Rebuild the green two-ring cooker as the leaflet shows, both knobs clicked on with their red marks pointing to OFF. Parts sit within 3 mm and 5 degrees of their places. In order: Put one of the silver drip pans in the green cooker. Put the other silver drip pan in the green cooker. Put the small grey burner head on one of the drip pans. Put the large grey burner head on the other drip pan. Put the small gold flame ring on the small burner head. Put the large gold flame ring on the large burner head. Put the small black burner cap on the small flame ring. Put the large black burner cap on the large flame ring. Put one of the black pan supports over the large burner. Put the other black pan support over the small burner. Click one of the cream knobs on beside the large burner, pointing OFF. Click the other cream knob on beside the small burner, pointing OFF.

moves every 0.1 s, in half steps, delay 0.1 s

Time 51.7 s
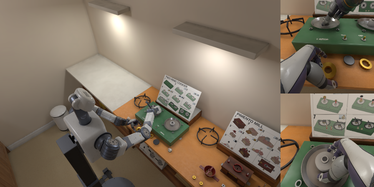C541 R498843576469580552586500551049t515503625i515590625m506544570r490540562l478540555e473786459 L456856533552581471451500413052t515499624i515407626m506456574r490460566l479460559e346792555

R502486494m500500502r500500502l500500502e524492488
R498474486e534496473
R493464468497504500500e545506451
R486458448494510501500
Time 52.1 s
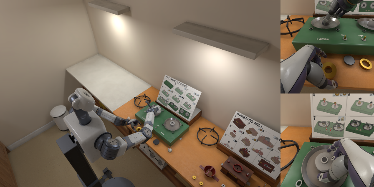C541 R498841575469580552586500551047t515504625i515589625m506543574r490540566l478539559e477785457 L456856533552580471451500413052t515499624i515407626m506456574r490460566l479460559e346792555

R484458424493516500500
R480454409491522499500
R476460396488524499500
R474464392488526499500
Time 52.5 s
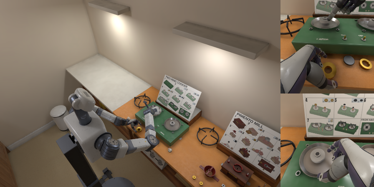C541 R495832560475582551591501541047t515504625i515589625m506543574r490540566l478539559e486790442 L456856533552581471451500413052t515499624i515407626m506456574r490460566l479460559e346792555

R475472391487526498500
R475476391487526498500
R475486391487524498500
R474498390488524499500
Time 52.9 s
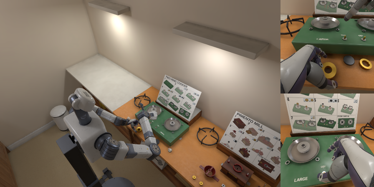C541 R491825538486586548597502523047t515504625i515589625m506543574r490540566l478539559e489795427 L456856533552580471451500413052t515499624i515407626m506456574r490460566l479460559e346792555

R475526398487526501500e492522447
R479552410486526499500
R486582438487526498500
R490600463487524498500
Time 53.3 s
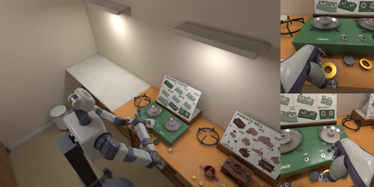C541 R486829517495590543600503505047t515504625i515589625m506543574r490540566l478539559e487800416 L456856533552581471451500413052t515499624i515407626m506456574r490460566l479460559e346792555

R492602484488522499500e463530510
R496590495491520499500e469522519
R498570499491516499500
R500550500494512498500
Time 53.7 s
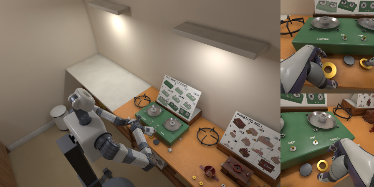C541 R485849512503593536599501489047t515504625i515589625m506543574r490540566l478539559e480806416 L456856533552581471451500413052t515499624i515407626m506456574r490460566l479460559e346792555

R500528500
hold
hold
hold
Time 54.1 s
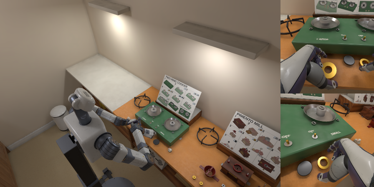C541 R485856512506594534599500484047t515504625i515589625m506543574r490540566l478539559e477808418 L456856533552581471451500413052t515499624i515407626m506456574r490460566l479460559e346792555

R502516501t500504500i500496500 L500516503
R502530501 L501532506
R502534501 L500534503
R502524501t500504500i500495500m500500499 L500526503
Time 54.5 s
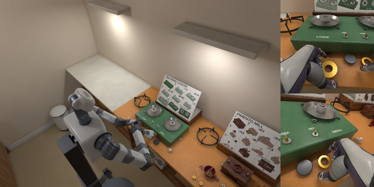C541 R486860512506594534599500484042t515507625i515586625m506543574r490540566l478539559e476808419 L457860534552581471451500413052t515499624i515407626m506456574r490460566l479460559e346793554

R500514500t500501500i500499500m500501500 L500516500
Rt500504500i500495500m500500499 L500506500
Rt500499500i500502500m500500501
hold
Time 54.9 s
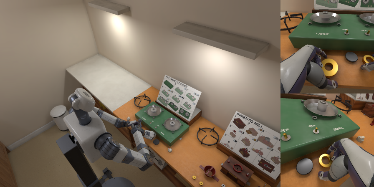C541 R486862512506594534599500484038t515510625i515582625m506544574r490540566l478539559e475809419 L456863534552580471451500413052t515499624i515407626m506456574r490460566l479460559e347795552

hold
R501500498t499511500i500488500 L502502501t500489500i500511500
R503500500i500488500
Rt499510500i500488500 L502502501t500494500i500510500
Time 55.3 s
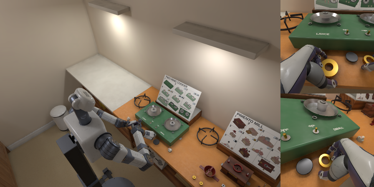C541 R486862512505594534599500484032t515514625i515578626m506544575r490540566l478539559e475809418 L457863534552580471451500413047t515496625i515412626m506456574r490460566l479460559e347795552

R504502501t500510500i500499500 L502502504t500502500i500511500
Rt500500499i500498499m500500499 L504504505t499499500i500502500
R506502499t501506498i501492498m500500498r500500499l501500499 Lt500492500i501507499m500500498r500499498l500500498
Rt501511497i502484496m500500497r500500497l501500497 Lt500483499i501512498m500500497r500500497
